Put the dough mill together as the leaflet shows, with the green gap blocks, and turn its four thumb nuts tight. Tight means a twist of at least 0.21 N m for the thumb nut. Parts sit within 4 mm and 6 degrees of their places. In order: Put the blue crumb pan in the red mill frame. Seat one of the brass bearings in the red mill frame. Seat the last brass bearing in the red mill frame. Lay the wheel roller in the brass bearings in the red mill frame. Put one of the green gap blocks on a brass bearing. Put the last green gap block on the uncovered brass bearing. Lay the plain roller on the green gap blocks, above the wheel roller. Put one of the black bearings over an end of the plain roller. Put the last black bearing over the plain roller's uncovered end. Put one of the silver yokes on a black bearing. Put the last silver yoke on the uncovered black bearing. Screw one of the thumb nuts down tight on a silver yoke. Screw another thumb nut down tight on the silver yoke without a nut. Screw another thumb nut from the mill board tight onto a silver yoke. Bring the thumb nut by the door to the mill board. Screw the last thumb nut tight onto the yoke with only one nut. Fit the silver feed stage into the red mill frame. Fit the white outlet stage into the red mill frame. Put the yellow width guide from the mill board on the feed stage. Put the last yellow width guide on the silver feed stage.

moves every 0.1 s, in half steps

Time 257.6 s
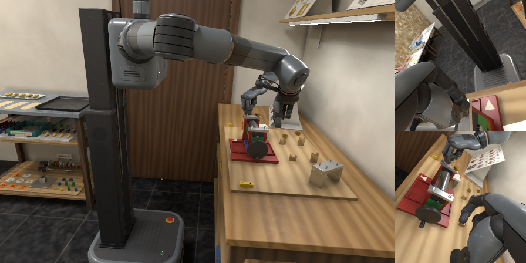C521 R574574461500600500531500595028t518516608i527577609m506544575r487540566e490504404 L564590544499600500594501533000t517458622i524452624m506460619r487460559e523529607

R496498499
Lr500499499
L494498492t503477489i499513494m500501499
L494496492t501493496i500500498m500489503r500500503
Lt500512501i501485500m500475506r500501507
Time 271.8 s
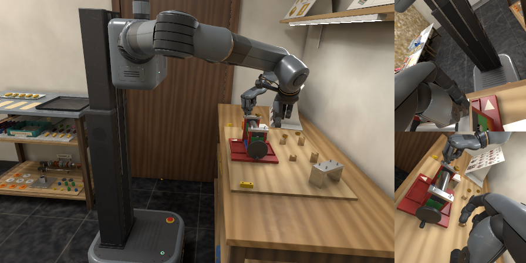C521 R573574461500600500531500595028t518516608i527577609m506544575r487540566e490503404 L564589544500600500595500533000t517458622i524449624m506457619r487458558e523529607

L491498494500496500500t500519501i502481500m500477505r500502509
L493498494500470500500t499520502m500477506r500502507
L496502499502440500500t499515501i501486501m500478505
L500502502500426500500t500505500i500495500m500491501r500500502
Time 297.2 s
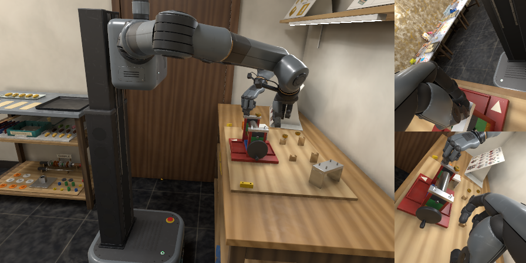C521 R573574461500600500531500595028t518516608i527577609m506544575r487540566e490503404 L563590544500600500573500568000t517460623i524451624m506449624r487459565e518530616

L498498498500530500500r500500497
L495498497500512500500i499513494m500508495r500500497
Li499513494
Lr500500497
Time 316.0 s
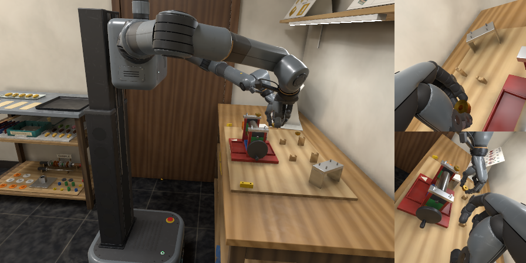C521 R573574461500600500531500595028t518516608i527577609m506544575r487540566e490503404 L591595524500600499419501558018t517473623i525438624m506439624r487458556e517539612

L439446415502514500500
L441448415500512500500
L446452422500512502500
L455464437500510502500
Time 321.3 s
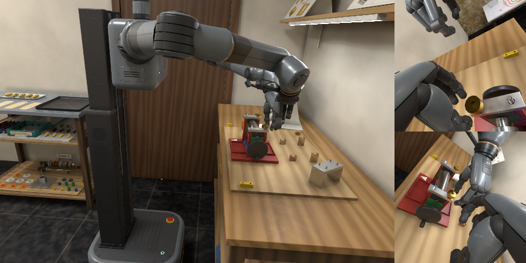C521 R574574461500600500531500595028t518516608i527577609m506544575r487540566e490503404 L579589501500600500470500595028t515475623i526431624m506430624r487460565e526531599

L473498539t501499500r500500501
L469498511t502501500
L464504494t502502500i499508499
L461504489i499512498
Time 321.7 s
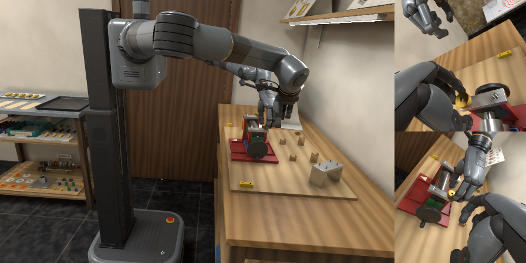C521 R574574461500600500531500595028t518516608i527577609m506544575r487540566e490503404 L574588502501600499470501595034t517475623i526423626m506428625r487460566e523532605

L461502493i499513498
L461504493i499512498m500505499
L483504474i500503500m500509499
L509504453i500498501m500511498
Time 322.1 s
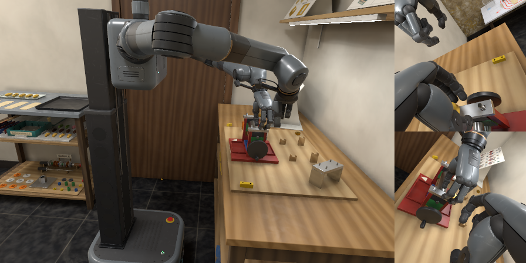C521 R573574461500600500531500595028t518516608i527577609m506544575r487540566e490503404 L568589498500600500470500595027t517476623i525435624m506430625r487460566e523533604

L524500464i500496501m500507498e517494461
L528500494i500497501m500500499e509488486
L530498511i500498500m500498500
L535498516t496498500m500497501
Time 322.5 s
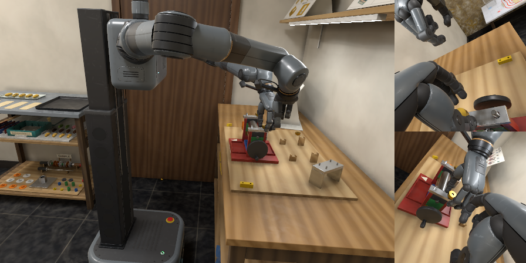C521 R573574461500600500531500595028t518516608i527577609m506544575r487540566e490503404 L573589496499600500470499595033t521481624i526431625m506431624r487460566e526532599

L541498511t494496500
L538500506t494493499
L515500526t496492499
L489500549t499495499
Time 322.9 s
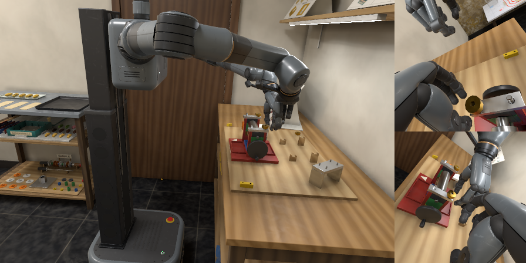C521 R574574461500600500531500595028t518516608i527577609m506544575r487540566e490503404 L579589501500600500470500595028t515475623i526431625m506430625r487460566e526531599

L473498539t501500500
L467500509t502501500
L463504492i499508499
L461504489i499512499
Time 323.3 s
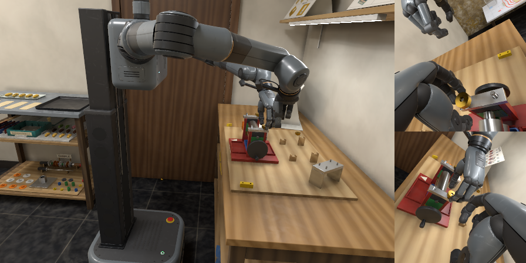C521 R573574461500600500531500595028t518516608i527577609m506544575r487540566e490503404 L573588502500600500470501595033t516475623i526423626m506428625r487460566e524532605

L461502493t501501500i499513498
L461504491i499511498m500505499
L482504471i500504499m500509498
L507502452i500498500m500511497
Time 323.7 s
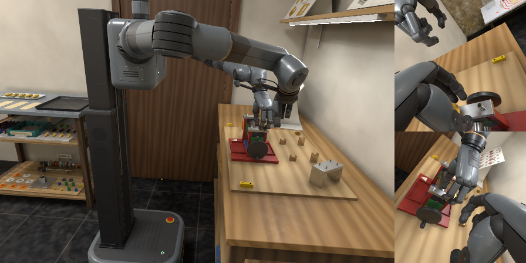C521 R573574461500600500531500595028t518516608i527577609m506544575r487540566e490503404 L568589498500600500470500595027t517476623i525435624m506430625r487460566e523533604

L524500466i500496501
L530500494m500501500
L530498511m500498501
L535498516t497498500i500499500
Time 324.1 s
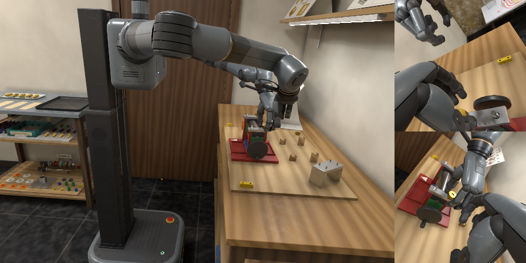C521 R573574461500600500531500595028t518516608i527577609m506544575r487540566e490503404 L573589496499600500470500595033t522481624i526431625m506432624r487460566e525533599

L540498513t494496500e506488493
L539500509t493493499m500499500
L517502526t495491499
L489500547t499496499
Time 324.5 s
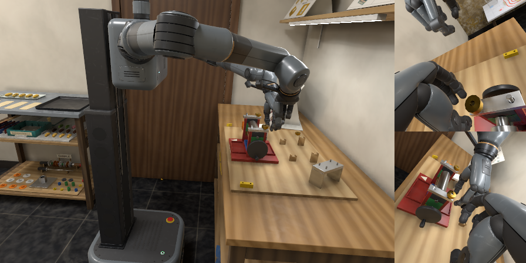C521 R574574461500600500531500595028t518516608i527577609m506544575r487540566e490503404 L579589501500600500470500595028t514475623i526430624m506431624r487460566e526531599

L471498537t502500500
L467498511
L463502492i499507499
L461504489i499512498
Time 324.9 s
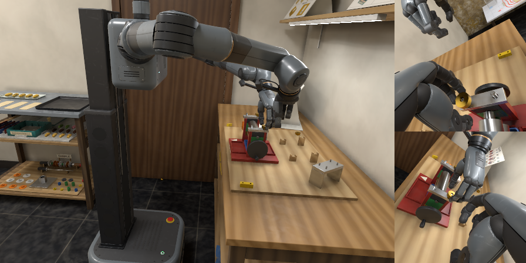C521 R573574461500600500531500595028t518516608i527577609m506544575r487540566e490503404 L573589502501600500470501595033t517475623i526423625m506428625r487460566e523532605

L461504493t500501500i499513498
L461504493i499512498m500505499
L481504473i500504500m500509499
L507504452i500498501m500511498
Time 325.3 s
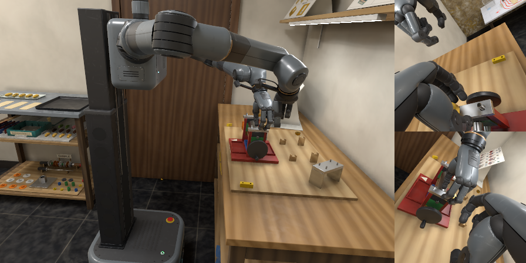C521 R573574461500600500531500595028t518516608i527577609m506544575r487540566e490503404 L568589498500600500470500595027t517476623i525435624m506430625r487460566e523533604

L524500464i500495501
L530500494m500500499
L530498511m500498500
L535498516m500497501
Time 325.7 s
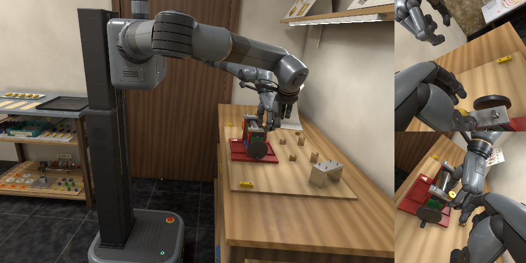C521 R573574461500600500531500595028t518516608i527577609m506544575r487540566e490503404 L573589496499600500470500595033t521481624i526430625m506432624r487460566e525533599

L541500511t495496500
L539500507t494492499e506490491
L520500513t496491499e501490506
L499500524e495494521
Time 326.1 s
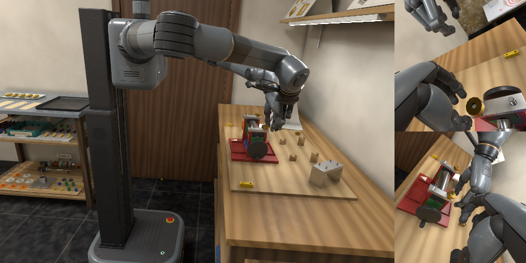C521 R574574461500600500531500595028t518516608i527577609m506544575r487540566e490503404 L579589499499600500470500595028t515475623i526430625m506430625r487460566e526531598

L491498523t501500500
hold
Lt502502500
hold
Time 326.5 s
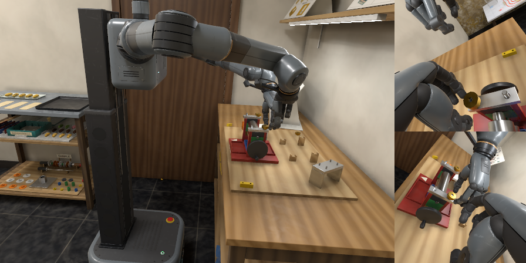C521 R573574461500600500531500595028t518516608i527577609m506544575r487540566e490503404 L578589501500600500470500595028t516475623i526430625m506430625r487460566e525531601

hold
hold
L495498515
L490500526
